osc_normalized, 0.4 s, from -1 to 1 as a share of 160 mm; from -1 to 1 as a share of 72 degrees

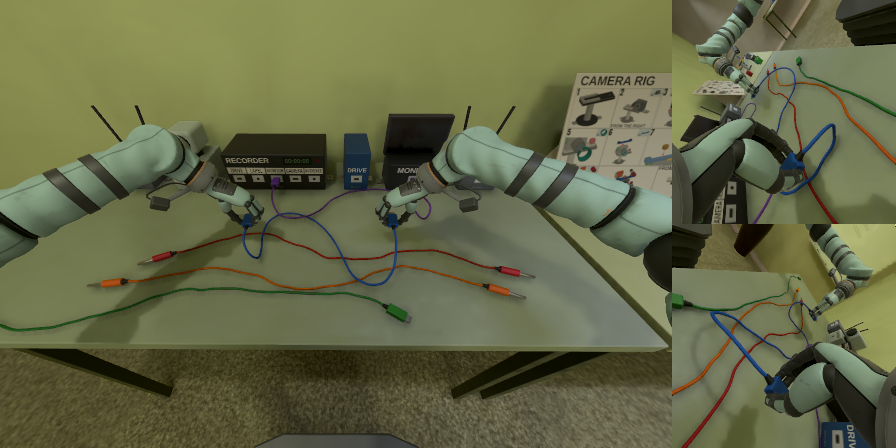R 572 -132 87, 13 0 -99, 1 100 0, 18, tips 13 24 105, 17 55 105, 3 54 105. L 573 208 88, 14 -1 -99, 1 100 -1, 18, tips 14 -23 104, 18 -54 105, 3 -54 105. Base. Head 0 32. Camera 194 0 447, 72 0 -70, 0 -100 0

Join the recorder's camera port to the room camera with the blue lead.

[-0.008, -0.018, 0.000, 0.003, -0.001, 0.004, 0.92, 0.000, 0.000, 0.000, 0.000, 0.000, 0.000, 0.000, 0.000, 0.000, -0.006, -0.018, 0.008, 0.002, -0.001, 0.000, 0.91, 0.000, 0.000, 0.000, 0.000, 0.000, 0.000, 0.000, 0.000, 0.000, 0.038, 0.076, 0.000, 0.000, 0.000]
